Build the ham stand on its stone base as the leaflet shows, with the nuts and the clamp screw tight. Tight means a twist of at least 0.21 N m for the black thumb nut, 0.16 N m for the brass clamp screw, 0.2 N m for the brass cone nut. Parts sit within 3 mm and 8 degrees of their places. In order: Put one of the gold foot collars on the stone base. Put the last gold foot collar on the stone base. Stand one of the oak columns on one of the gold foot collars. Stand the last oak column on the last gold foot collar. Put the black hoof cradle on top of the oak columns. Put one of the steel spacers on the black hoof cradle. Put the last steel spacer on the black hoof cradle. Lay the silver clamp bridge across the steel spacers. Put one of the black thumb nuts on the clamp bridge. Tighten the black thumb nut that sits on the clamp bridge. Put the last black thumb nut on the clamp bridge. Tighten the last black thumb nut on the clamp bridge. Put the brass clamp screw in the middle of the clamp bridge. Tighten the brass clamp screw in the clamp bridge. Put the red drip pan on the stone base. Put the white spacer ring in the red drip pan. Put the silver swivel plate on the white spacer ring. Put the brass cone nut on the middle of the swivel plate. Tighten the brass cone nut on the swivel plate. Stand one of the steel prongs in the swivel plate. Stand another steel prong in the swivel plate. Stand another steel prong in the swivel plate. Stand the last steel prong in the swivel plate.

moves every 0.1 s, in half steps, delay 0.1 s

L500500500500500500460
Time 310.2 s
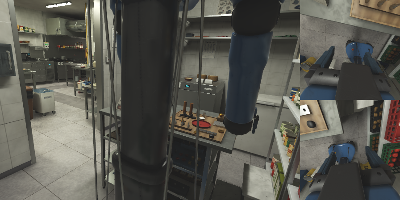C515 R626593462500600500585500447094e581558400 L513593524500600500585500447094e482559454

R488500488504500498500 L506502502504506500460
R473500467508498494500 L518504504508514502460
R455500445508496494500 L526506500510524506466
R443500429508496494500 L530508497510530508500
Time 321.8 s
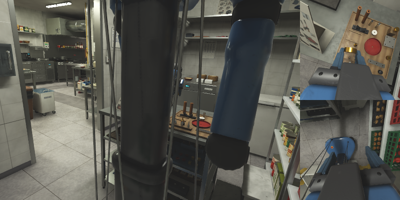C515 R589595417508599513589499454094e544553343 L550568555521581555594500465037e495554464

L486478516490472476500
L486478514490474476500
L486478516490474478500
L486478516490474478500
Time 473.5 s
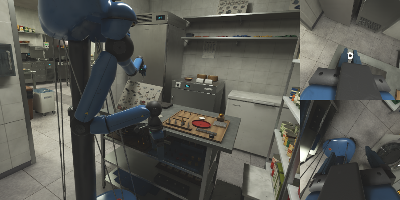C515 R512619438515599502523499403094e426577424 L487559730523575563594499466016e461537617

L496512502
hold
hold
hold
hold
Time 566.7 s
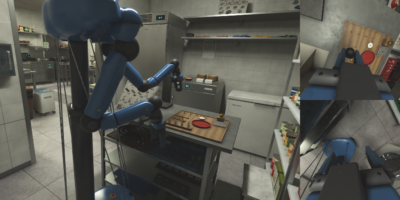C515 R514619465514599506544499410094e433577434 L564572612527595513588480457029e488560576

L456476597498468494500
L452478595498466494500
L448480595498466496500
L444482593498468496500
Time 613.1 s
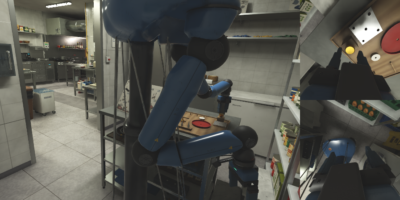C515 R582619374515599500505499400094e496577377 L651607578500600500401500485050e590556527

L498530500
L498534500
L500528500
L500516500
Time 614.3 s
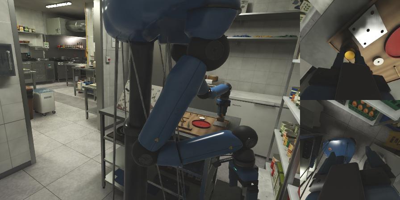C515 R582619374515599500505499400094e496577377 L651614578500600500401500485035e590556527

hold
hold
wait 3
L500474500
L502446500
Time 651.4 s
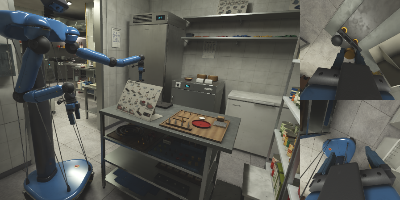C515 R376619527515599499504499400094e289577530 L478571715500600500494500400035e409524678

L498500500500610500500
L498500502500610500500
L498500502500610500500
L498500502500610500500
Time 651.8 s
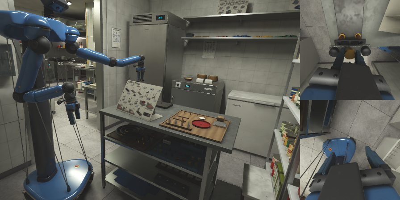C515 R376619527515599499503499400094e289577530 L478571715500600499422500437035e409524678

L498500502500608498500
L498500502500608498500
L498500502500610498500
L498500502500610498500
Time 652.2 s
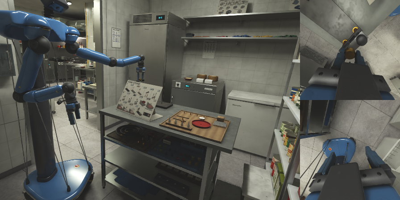C515 R376619527515599499503499400094e289577530 L478571715500600499401500515035e409524678

L498500502500610498500
L498500502500584498500
L498500502500540498500
hold
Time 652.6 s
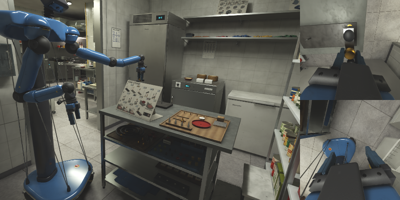C515 R376619527515599500503499400094e289577530 L478571715500600500433500574035e409524678

hold
L498500502500500500510
L498500502500500500507
hold
hold
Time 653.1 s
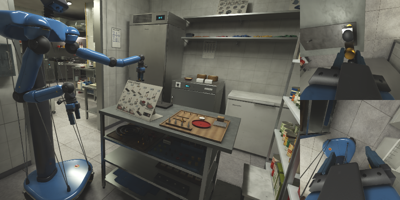C515 R376619527515599500504499400094e289577530 L478571715500600500435500576035e409524678

hold
hold
L502498498500492500500
L502498498500452500500
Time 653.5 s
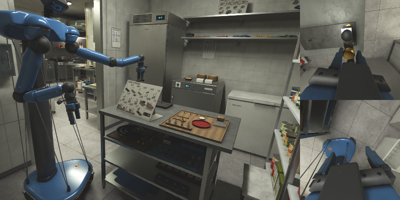C515 R376619527515599499504499400094e289577530 L478571716500600500434500575042e409524678

L500498498500412500500
L498500500500394500500
L500500500500392500500
L500500500500392500500
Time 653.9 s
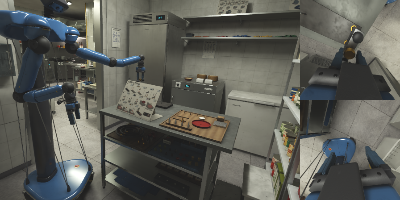C515 R376619527515599499504499400094e289577530 L478571715500600500402500520042e409524678

L500498500500390500500
L500500500500390500500
L500500500500390500500
L498500500500390500500
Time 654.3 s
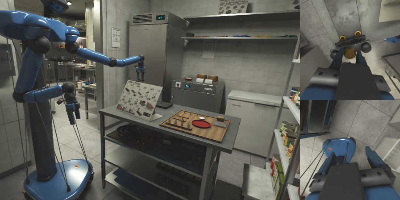C515 R376619527515599499504499400094e289577530 L478571715500600500419500441042e409524678

L498498500498390500500
L500500500498390500500
L500500500500392502500
L500500498500390502500
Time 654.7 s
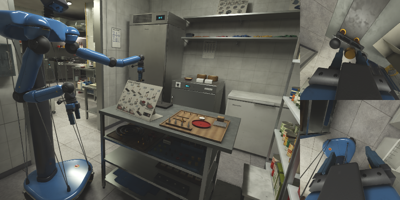C515 R376619527515599499504499400094e289577530 L478571715500600499490499400042e409525678

L500498498500390500500
L500498500500390500500
L500498500500392500500
L500500500500390500500
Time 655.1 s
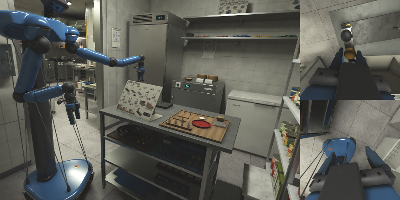C515 R376619527515599499504499400094e289577530 L478571715500600500567500426042e409524678

L498500500500390500500
L498498500500392500500
L500500500500390500500
L500500500500390500500
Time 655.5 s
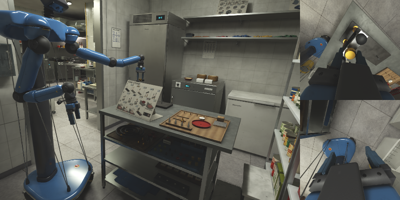C515 R376619527515599499504499400094e289577530 L478571715500600500600500500042e409525678

L500498500500390500500
L500498500500392500500
L500500500500392500500
L500500500500390500500
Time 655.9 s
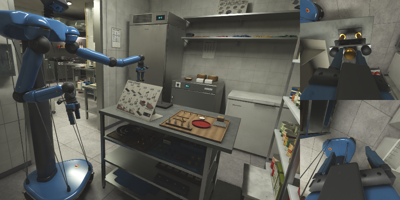C515 R376619527515599499504499400094e289577530 L478571715500600500567500574042e409524678

L500500500500390500500
L500498500500390500500
L500498500500400500500
L500500500500438500500
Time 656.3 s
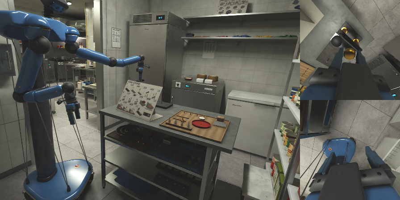C515 R376619527515599499504499400094e289577530 L478571715500600500490500600042e409524678

L500500500500478500500
hold
hold
L498500500500500500460
L498500500500500500460
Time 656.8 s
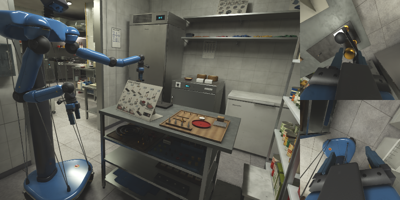C515 R376619527515599499504499400094e289577530 L478571715500600500472500596042e409524678

L500500500500500500460
L500498500
hold
L498498500500500500490
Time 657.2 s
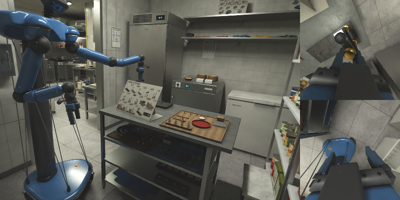C515 R376619527515599499503499400094e289577530 L478571715500600499472501596036e409524678

L498498500500508500490
L498498500500546500490
L500498500500588500500
L500498500500606498500
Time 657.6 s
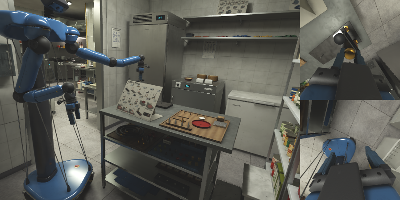C515 R376619527515599499503499400094e289577530 L478571715500600499487501599035e409524678

L498498500500608498500
L498498500500610500500
L498498500500610500500
L498498500500610498500
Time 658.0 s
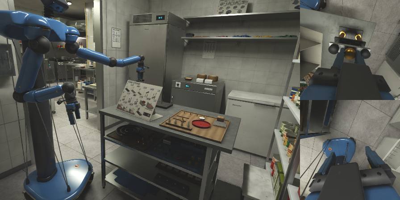C515 R376619527515599499504499400094e289577530 L478571715500600499564501577035e409524678

L498498500500610498500
L498498500500610498500
L498498500502610498500
L498498500500610498500
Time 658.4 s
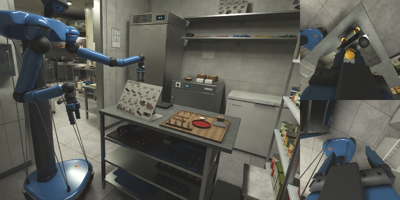C515 R376619527515599499503499400094e289577530 L478571715500600499600500504035e409524678

L498498500500610498500
L498498500500610498500
L498498500500608498500
L498498500500608498500
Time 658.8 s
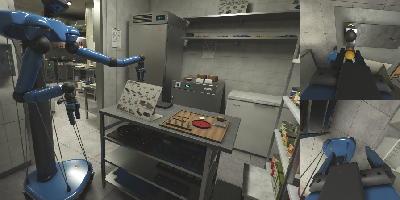C515 R376619527515599499503499400094e289577530 L478571715500600500570500429035e409524678

L498498500500610500500
L498498500500610500500
L498498500500610500500
L496498500500610500500
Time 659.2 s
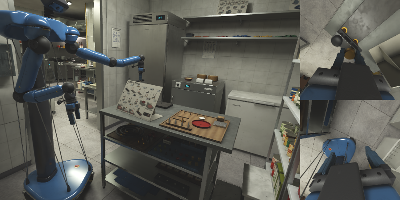C515 R376619527515599499504499400094e289577530 L478571715500600500495500400035e409524678

L496498500500610500500
L496498502500610500500
L498498502500610500500
L498498502500608500500
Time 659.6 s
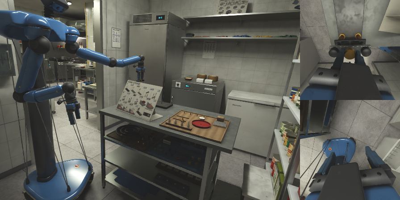C515 R376619527515599499503499400094e289577530 L478571715500600500422500437035e409525678

L498500502500610500500
L498500502500610500500
L498500502500608500500
L498500502500610500500
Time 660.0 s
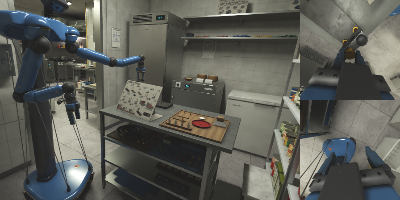C515 R376619527515599500503499400094e289577530 L478571715500600500401500516035e409524678

L498500502500602498500
L498498502500562498500
L498498502500522500500
hold
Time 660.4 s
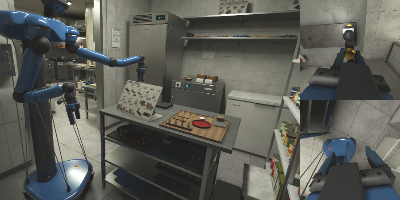C515 R376619527515599499504499400094e289577530 L478571715500600500433500574035e409525678

hold
L498498502500498500510
L498498502500498500507
hold
hold
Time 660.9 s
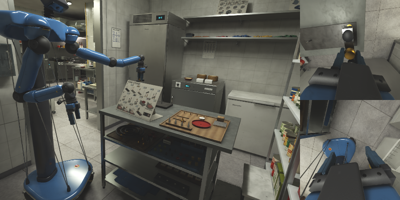C515 R376619527515599499504499400094e289577530 L478571715500600500435500576035e409524678

hold
hold
L502500498500492500500
L502500498500454500500
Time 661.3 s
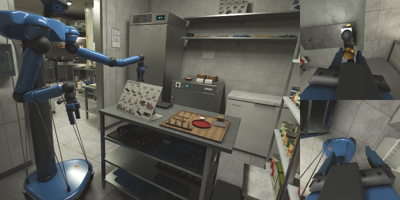C515 R376619527515599499504499400094e289577530 L478571716500600500434500575042e409524678

L500500498500412500500
L498500500500394500500
L498500500500392500500
L500500500500390500500
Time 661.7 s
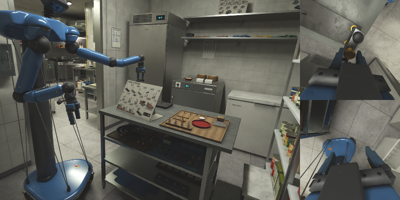C515 R376619527515599499504499400094e289577530 L478571715500600500402500520042e409525678

L500500500500390500500
L500498500500390500500
L500498500498390500500
L500500500498392500500
